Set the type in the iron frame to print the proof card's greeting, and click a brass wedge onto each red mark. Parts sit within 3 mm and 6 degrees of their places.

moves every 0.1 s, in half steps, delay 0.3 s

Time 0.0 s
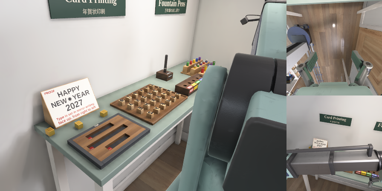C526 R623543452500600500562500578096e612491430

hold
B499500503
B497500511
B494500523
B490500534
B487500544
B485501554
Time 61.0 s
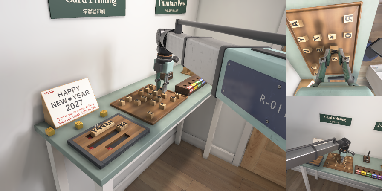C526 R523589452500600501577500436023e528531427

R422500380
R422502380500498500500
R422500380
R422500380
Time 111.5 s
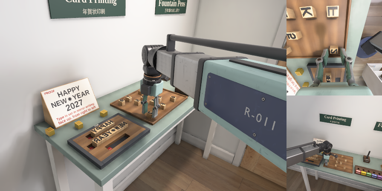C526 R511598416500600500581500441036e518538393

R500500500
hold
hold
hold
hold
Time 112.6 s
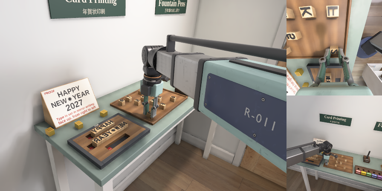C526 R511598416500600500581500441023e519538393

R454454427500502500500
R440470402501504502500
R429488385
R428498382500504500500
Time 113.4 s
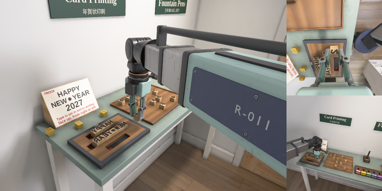C526 R499589397500600501580500440023e509530374

R483512473
hold
hold
hold
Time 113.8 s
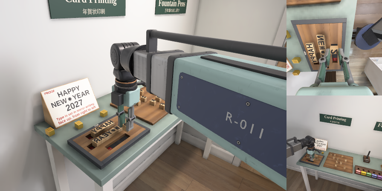C526 R490590383500600500579500438023e502531361

hold
R500510500
R500520500
R500526500500502500500
R500526500
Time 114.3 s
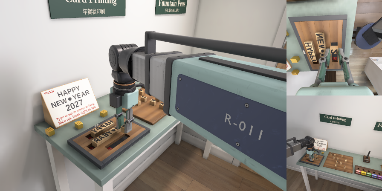C526 R489591381500600500579500438023e501532360

R501526502
R501522502
R504518505
R504514505
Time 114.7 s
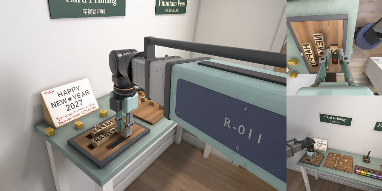C526 R489595381500600500578500438023e501535360

hold
hold
R501502502
hold
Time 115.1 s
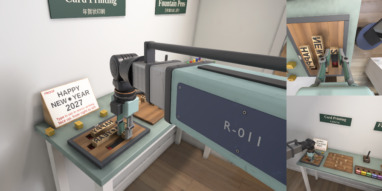C526 R489598382500600500578500438023e502538360

hold
R501502502500500500510
R501502502500500500507
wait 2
R500492500
R500482500
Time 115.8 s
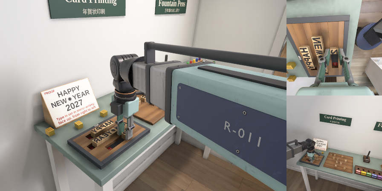C526 R489598382500600500578500438032e502538361

R508468512
R522458532
R540460561500500500506
R560472587500502500500
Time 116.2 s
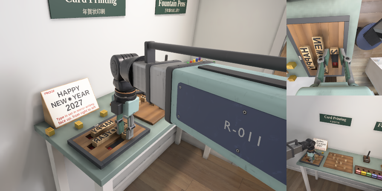C526 R490597382500600500578500438030e502537361

R571488606
R577496614
R579498617502502499500
R581500617
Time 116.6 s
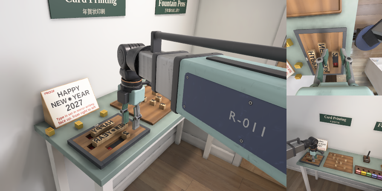C526 R495591390500600500578500438036e506532368

R581500617502504499500
R581500617
R581500617
R581500617500502500500
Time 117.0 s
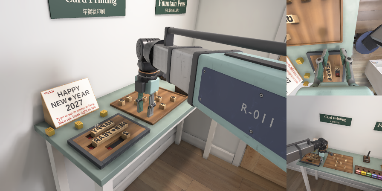C526 R508591409500600500577500437036e516532385

R581500617
R579500617
R576502612502502499500
R571504606
